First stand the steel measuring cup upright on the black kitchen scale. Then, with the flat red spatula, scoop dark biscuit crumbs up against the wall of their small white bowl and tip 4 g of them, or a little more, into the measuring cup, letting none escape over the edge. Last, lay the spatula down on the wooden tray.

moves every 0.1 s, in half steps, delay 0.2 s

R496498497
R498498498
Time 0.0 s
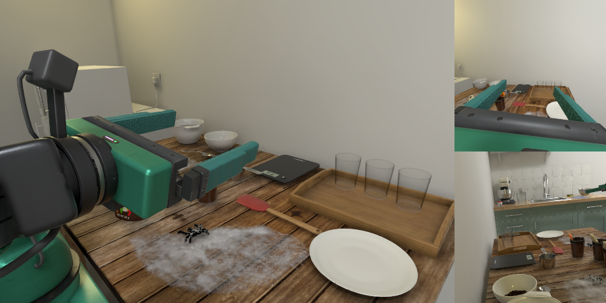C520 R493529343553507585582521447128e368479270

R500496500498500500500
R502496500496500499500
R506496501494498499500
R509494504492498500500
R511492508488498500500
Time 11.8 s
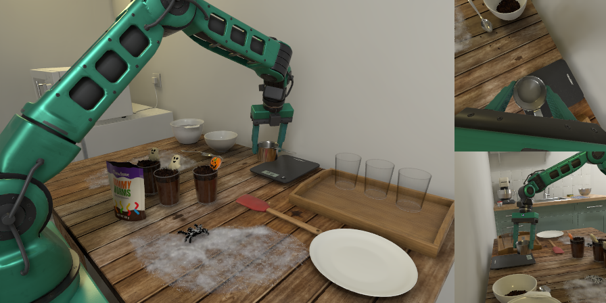C520 R535587490494594533599501515078e468479404

R559528510
R531536506
R514538503
R500528500
R496520499
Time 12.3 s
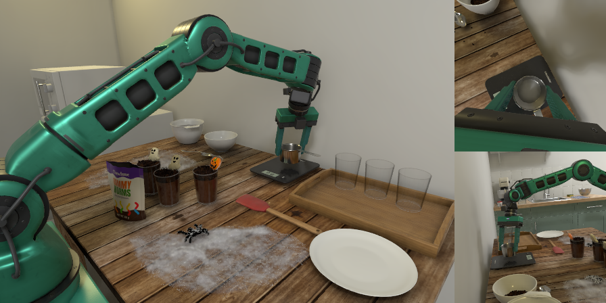C520 R554593494494594533599501515078e484498405

hold
R496500497
hold
hold
hold
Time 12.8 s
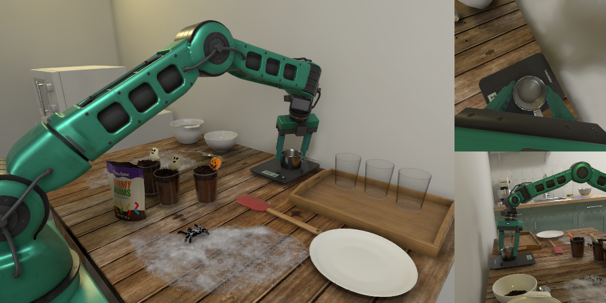C520 R554598494495594534599500515078e484499406

R496498497500500500522
hold
hold
hold
hold
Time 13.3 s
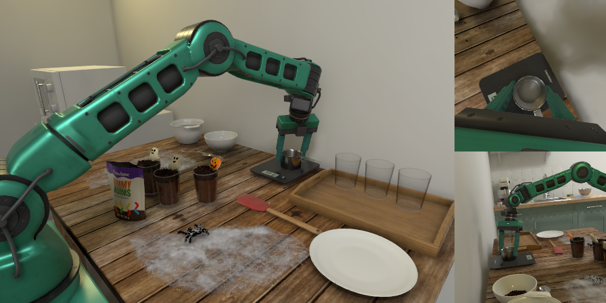C520 R554598494494594534599500515078e485499406

hold
R496496497
R497482493
R499464484
R498438467502498500500e515508485
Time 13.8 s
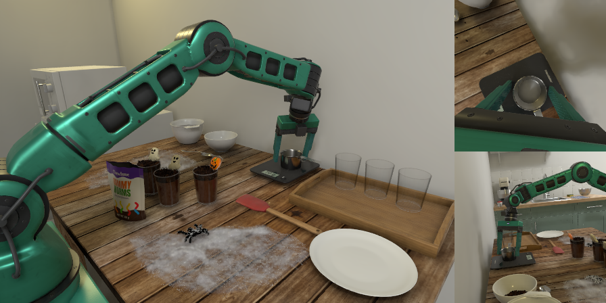C520 R554598494494594534599500515100e485499406

R496422450504494501491
R488432424507488505500
R479456402510480510482
R475476389512476511500
R473480389514474511485
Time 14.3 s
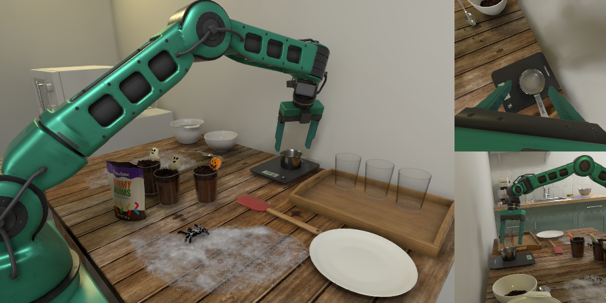C520 R554583484492593536598501519100e483490397

R474486385516474511500e546518430
R474490383516474511493
R470496384518474512500
R472502384518476512493
R472510382518476512500
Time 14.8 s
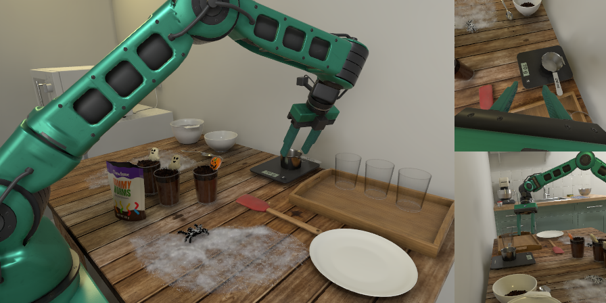C520 R549579456476587544592505540066e487483377

R472514384518474512493e559554406
R474520385518476510500e558560391
R473522387520476510492e555566386
R473534399519480508500e550572400
R475550411517482507497
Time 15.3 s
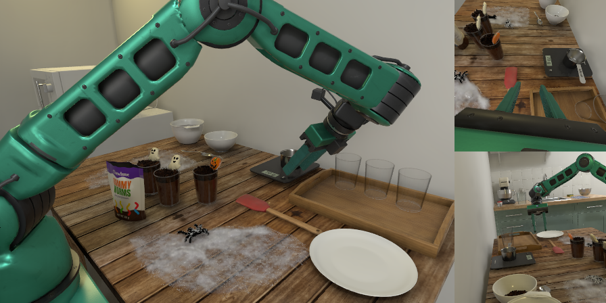C520 R543581427460576550581504558052e495486354

R477564442513488507500
R481574472507492504500
R487564491
R492546500
R496524501
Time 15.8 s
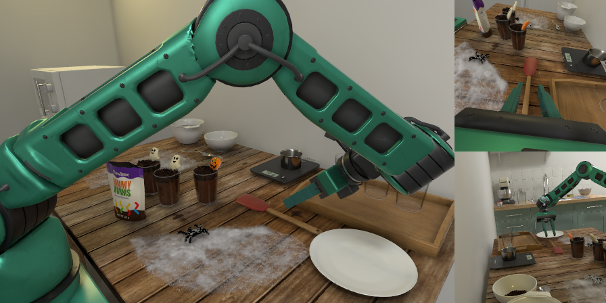C520 R538595409449567554573500568041e502496338

hold
R496500497
hold
hold
R498498500
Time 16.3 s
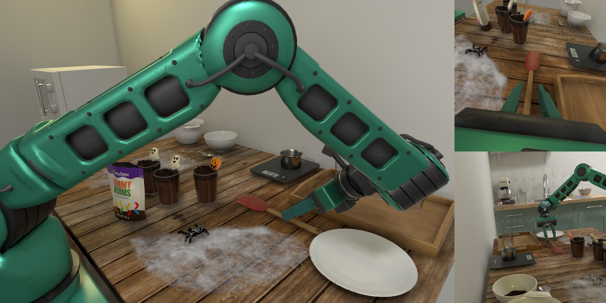C520 R537601409449567554572500569041e503498340

R498498500500500500493
R498502500
R496506497500502500500
R496508497
R496506497500502500496
R498508498
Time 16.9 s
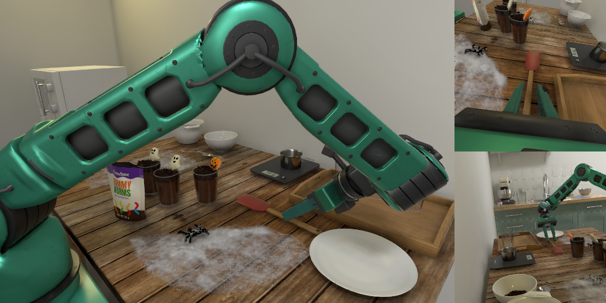C520 R537602409449567554573500569034e503498340

R496510497
R496512499
R496510499
R498510500
R498510498
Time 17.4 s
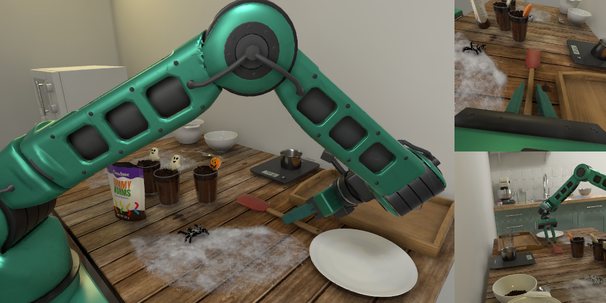C520 R537605409449567554573500568030e504499341

R498498500
hold
hold
hold
hold
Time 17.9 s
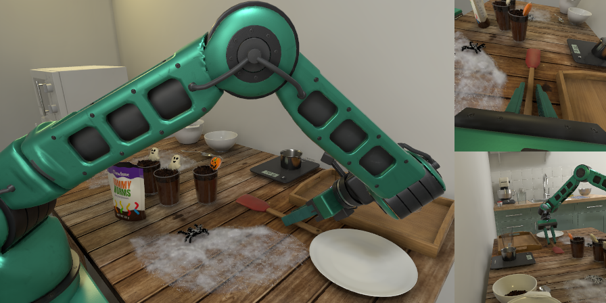C520 R537606409449567555573500568030e504500341

hold
hold
R498498498500500500470
hold
hold
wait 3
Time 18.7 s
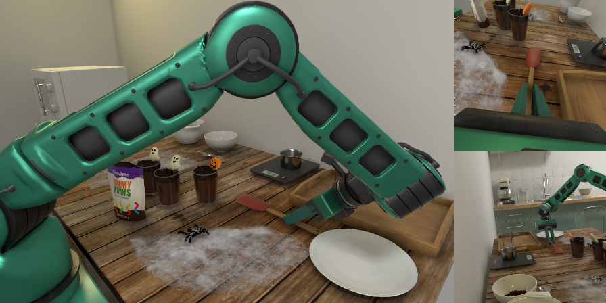C520 R537606409449567554573500568016e504500341

R494480499498502500500
R492460498494504499500
R489428496490506498500
R484406497488508498500
R480392500486512497500
R476388509484514499500
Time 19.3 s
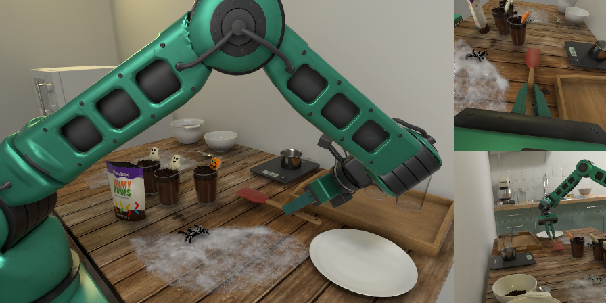C520 R536596408452570553576503565016e500493341

R473394525482516498500
R468406540480516498500
R463420562480516496500e448452557
R460436580482516497500
R457454592482516497500
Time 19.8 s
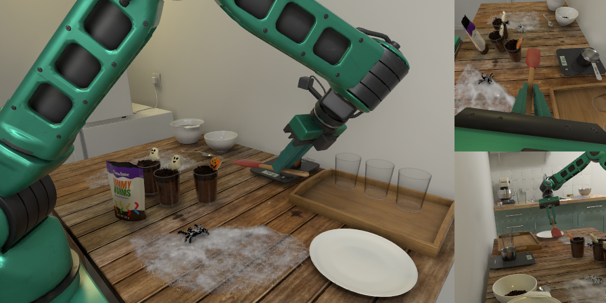C520 R529570415460579547584511553016e481471344

R457466595485518495500
R458474602485518495500
R458476600485516495500
R458478600487516495500
R454474601487516493500
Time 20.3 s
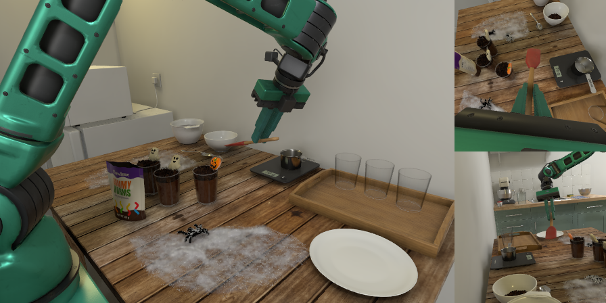C520 R518561439470587539591515538016e465459358

R456478599487518493500
R456478599489518494500
R456480601489516494500
R455480603489516492500
R456482599489516492500
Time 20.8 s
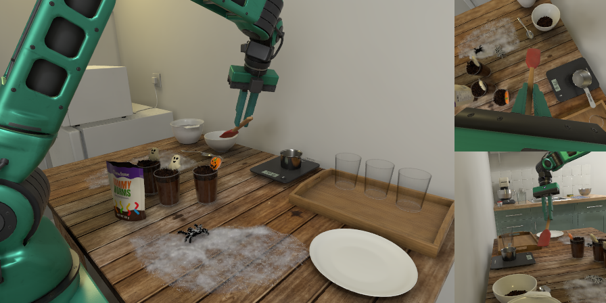C520 R507556465479593532597514522016e455456370

R454482601489518492500
R456484601489518494500
R455484603489516492500
R455488603489518492500
R454494599492518490500
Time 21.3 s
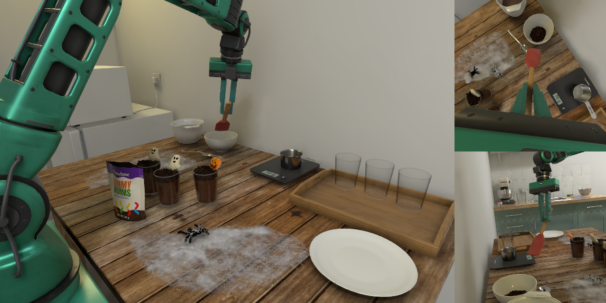C520 R496552492489597524599510506016e449458386

R458518590492518490500
R462538578492518490500
R471544555491514492500
R482534531495510495500
R494518511
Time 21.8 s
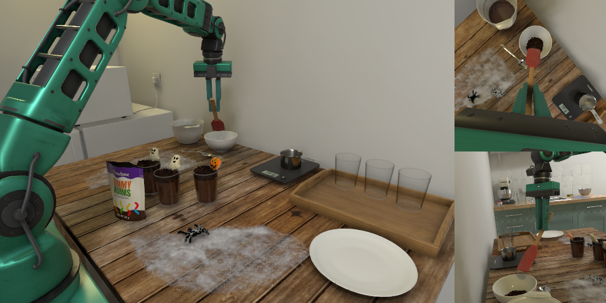C520 R486556515499599516599502489016e442466407

R498506502500502498500
hold
hold
hold
hold
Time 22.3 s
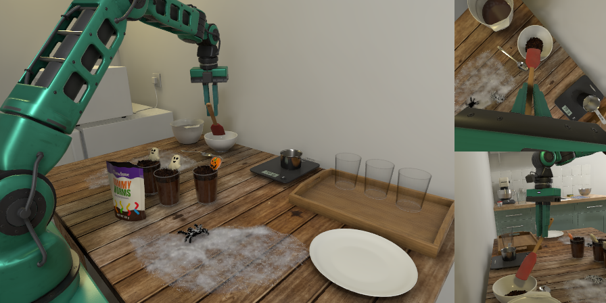C520 R484560518502599514599500486016e440469413

R499508504498500500500
R500518508494500501500
R501532516489500502500
R502536519487500502500
R502538521489500502500
R500530520494500501500
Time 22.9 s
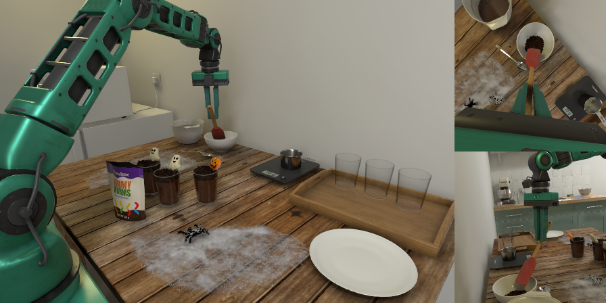C520 R485565521501600509599500486016e440474418

R502528521
R502530521502500498500
R503532517515500497500
R500534508525500495500e539496477
R500532502534500494500e550480455
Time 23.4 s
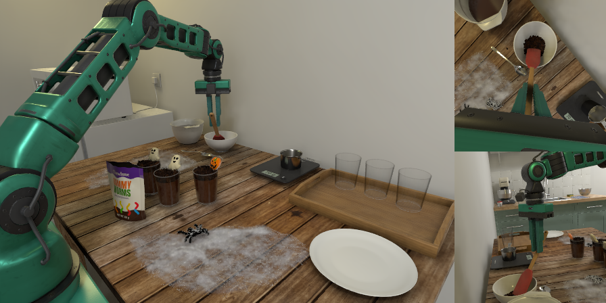C520 R486573527501600506599500486016e442484428

R500532502536500495500e549478448
R498526502540500496500
R497522504540500496500
R499518504536500495500
R497514504531500496500
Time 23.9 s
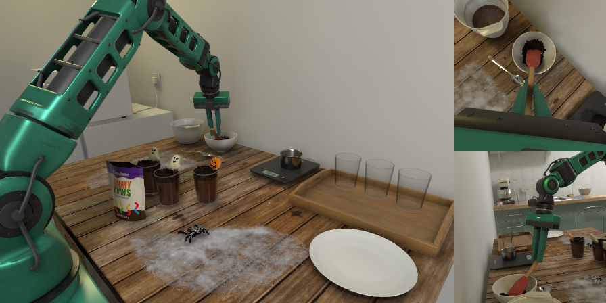C520 R486582528505594535599500486016e449474413

R496508497527500497500
R496504487523500496500
R496500479521500498500
R493496474521500498500
R496494471519500498500
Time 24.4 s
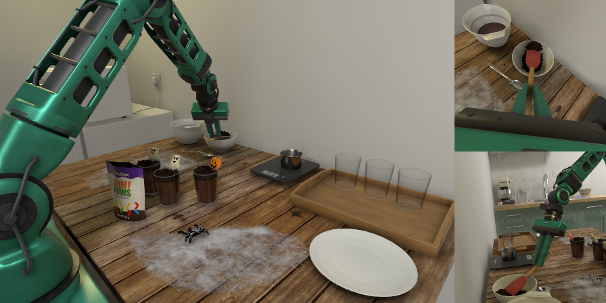C520 R486585527508582557599500486016e453469403

R493494474519500498500
R494496476517500497500
R496498479515500499500
R496496487508498500500
hold
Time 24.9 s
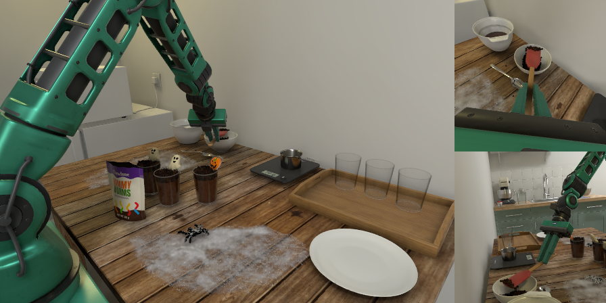C520 R485585521510571569599500486016e454465396

R498496498
R498498498
hold
hold
hold
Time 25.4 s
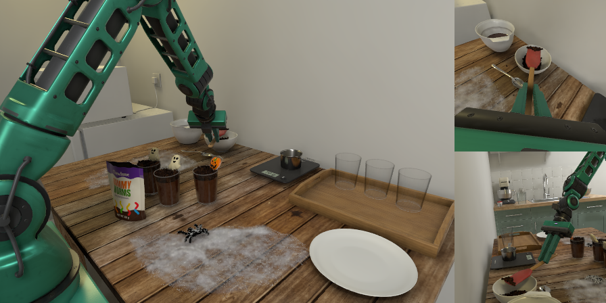C520 R485585520509570571599501486016e455465394

R498496500502500498500
hold
hold
hold
R504496493500502500500
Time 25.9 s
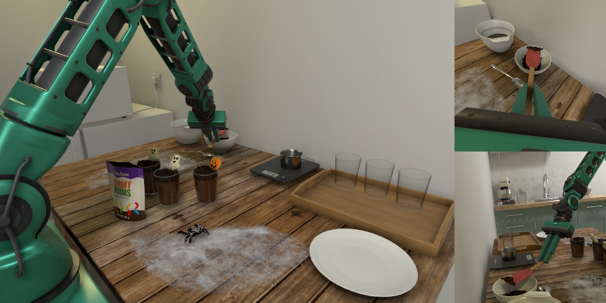C520 R485585520510569572599500486016e455465394

R509494485
R515492476
R520492469
R528490461500502500500
R536488454
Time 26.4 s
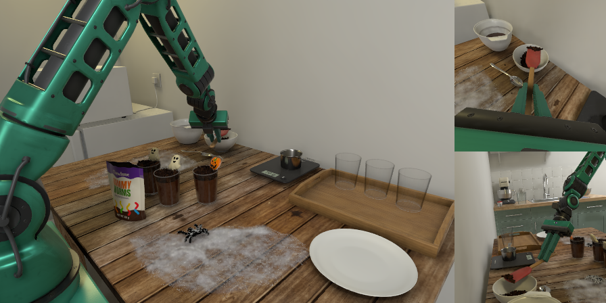C520 R487584517511569571599500485016e455464393

R541484445500504500500
R544484441
R544484441500502500500
R547486440500504500500
R545486439
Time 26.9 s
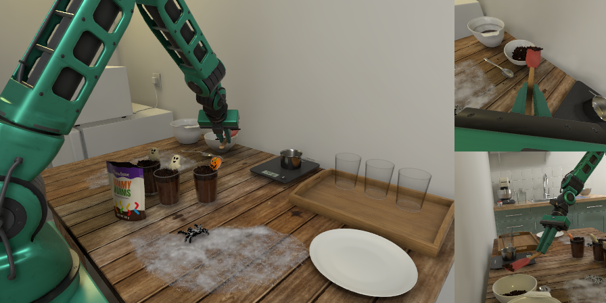C520 R497581504512570571599500483016e456460385

R545488439502504500500
R546490442
R547492440500504500500
R547494440
R545494439500504500500
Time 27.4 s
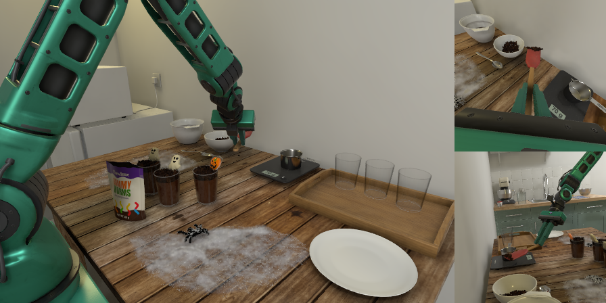C520 R510579489514569571598500480016e457458376

R547498440
R546498442500504500500
R548502442
R544502441
R547504438502504500500
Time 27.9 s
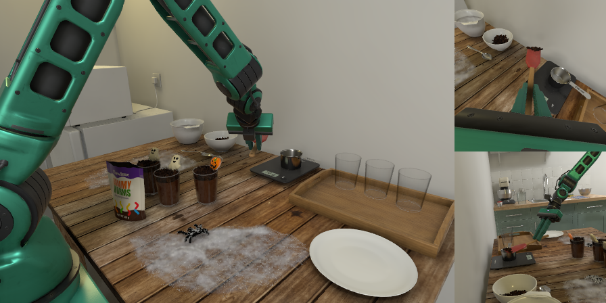C520 R522579474516570570597500477016e459457369

R546502442
R546504442500504498500
R546506442
R541504447500504500500
R541506449
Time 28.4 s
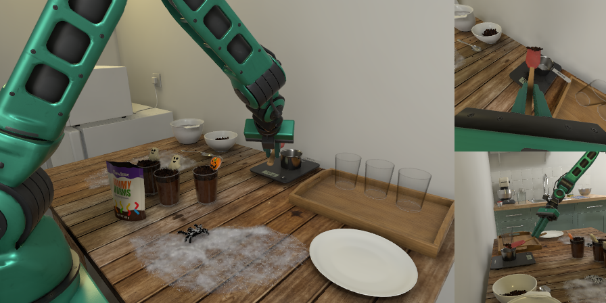C520 R534580460519569570597500474016e463459362

R530502461498502500500
R524500470494502499500
R513494486484500499500
R507488497476500499500
R503476507471498492500
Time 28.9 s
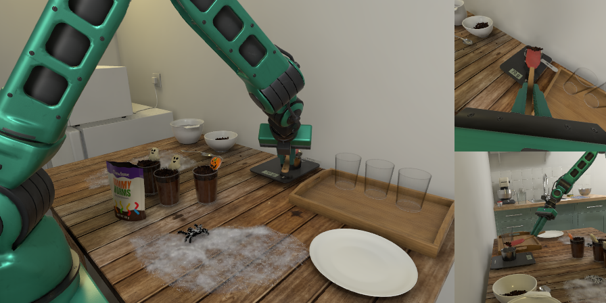C520 R543582449520572567596499472016e467460359

R503466507466496485500
R500456510465494483500
R499456514465492483500
R502460513467490479500
R502464513470488478500
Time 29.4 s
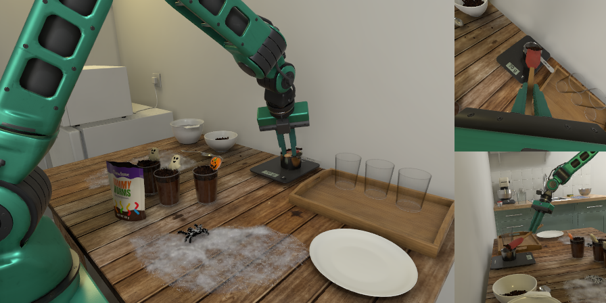C520 R544575451525585546596484478016e457456366

R501464515470486478500
R501468516470486478500
R503468517470484478500
R503470517472484478500
R503472517472482476500
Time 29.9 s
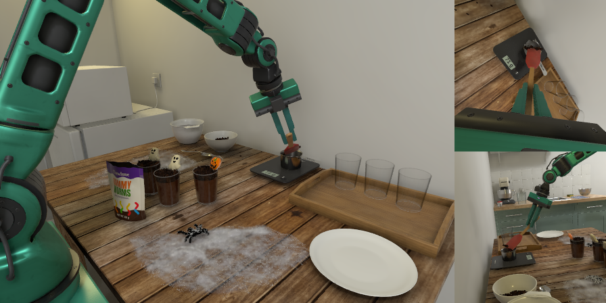C520 R545567455537589525593462497016e448454375

R501474516474480477500
R501476516474478477500
R503478515474478478500
R503478517476478479500
R503478517478476479500
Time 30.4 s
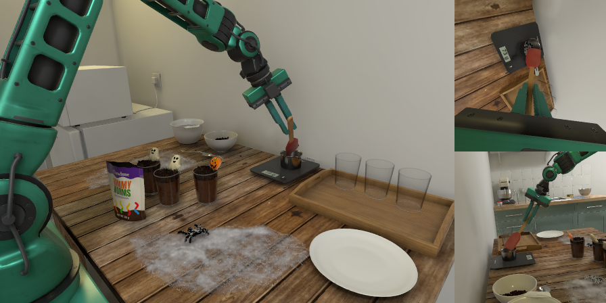C520 R546561460551585512582447523016e442454384

R503478517478476479500
R501480515479476482500
R500486510486486489500
hold
hold
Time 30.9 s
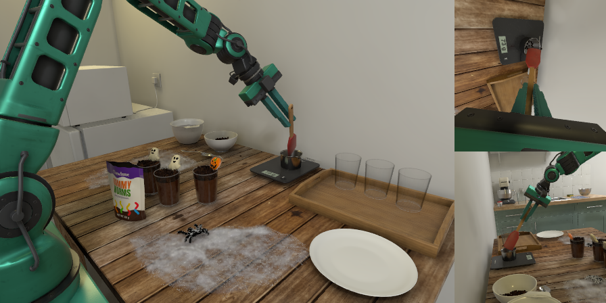C520 R547556464563577508565442550016e437455391

hold
hold
hold
hold
hold
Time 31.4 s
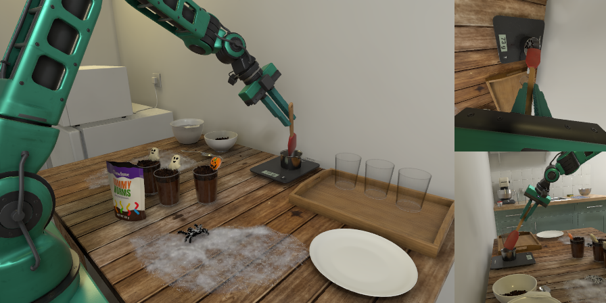C520 R547556465563577507564442551016e437456392

R498482498502500502500
R499464496505504505500
R489442502511510514500
R475436515514514521500
R448454537516518523500
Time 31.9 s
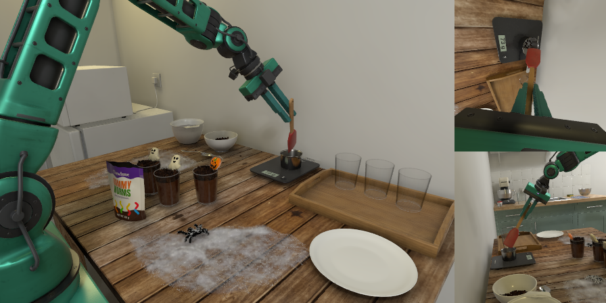C520 R547552464561579508567443548016e437455390

R424486556516518523500
R407502567513520525500
R404506571513518525500
R406510573511518525500
R406508571512520523500
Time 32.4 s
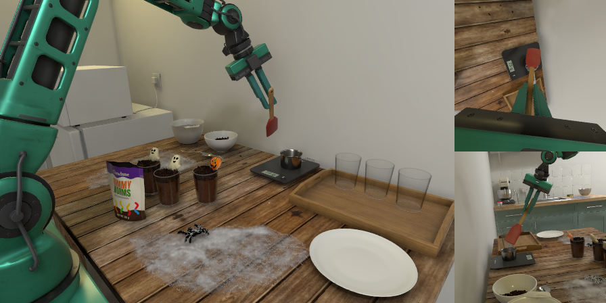C520 R531545477545589510584454529016e436454390

R406506571509520524500
R406504571509518524500
R409504570508518524500
R406504571508518522500
R408504572508520524500
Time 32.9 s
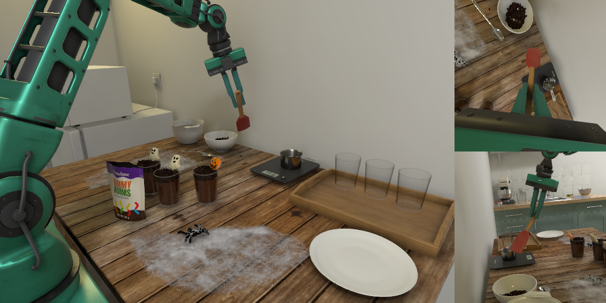C520 R507547495527596512595472511016e437458398

R412510572506520524500
R430534568505520525500
R448554559506520524500
R479554537504516519500
R492540521502510513500
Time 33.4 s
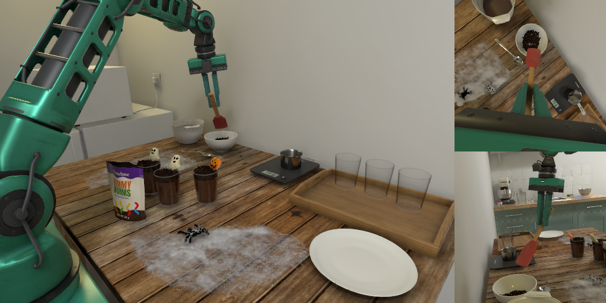C520 R486552513509599513599492492016e440466409

R499522506
R498508502502502502500
hold
hold
hold
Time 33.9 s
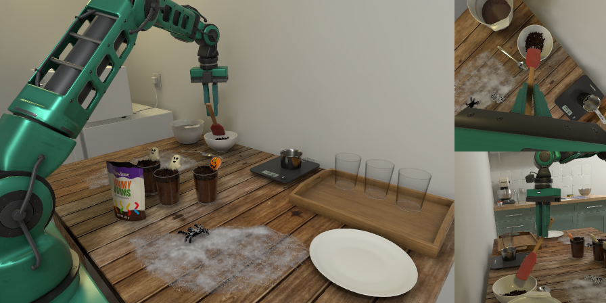C520 R484560518502599514599500486016e446473414

hold
R500506502498500500500
R500516508494500501500
R501530515489500502500
R500536520490500500500
R500534520490500500500
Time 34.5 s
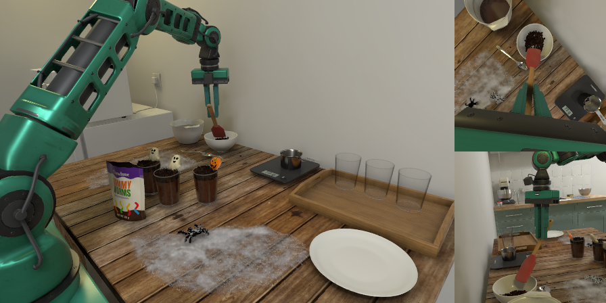C520 R485562519501599511599500485016e446475417

R500528520492500500500
R502526519
R502530521
R503532515511500498500
R502536511523500496500
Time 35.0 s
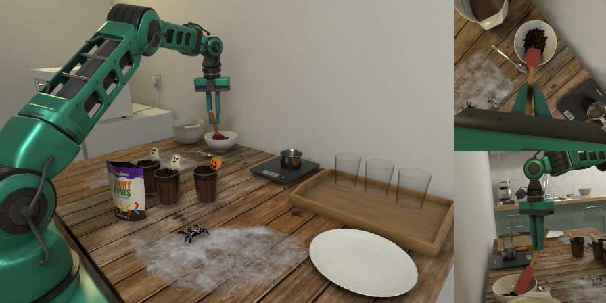C520 R486571525501600504599500486016e442487430

R504532501531500496500e576474435
R500534502536500495500
R495526503538500495500
R497524504540500496500
R497518505537498497500
